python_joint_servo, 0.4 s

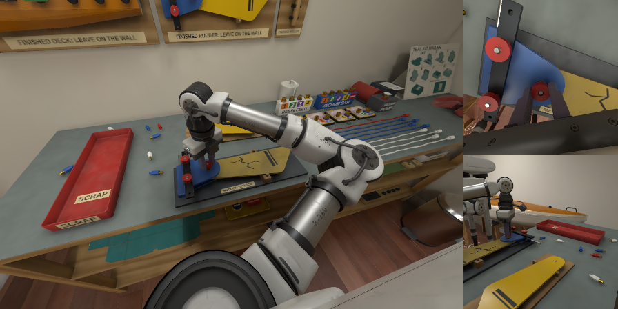R joints 70 98 -70 125 -72 102 -155, 608 -46 80, 0 0 -100, 53 -85 0, 27. Torso joints 540. Base. Camera 248 -23 474, 68 -20 -71, -29 -96 0
arm.servo_j([1.227, 1.705, -1.224, 2.175, -1.259, 1.772, -2.698])
arm.gripper.move(0.027)
torso.move(0.540)
base.move(0.000, 0.000, 0.000)

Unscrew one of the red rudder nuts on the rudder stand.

arm.servo_j([1.216, 1.676, -1.210, 2.174, -1.273, 1.801, -2.914])
arm.gripper.move(0.038)
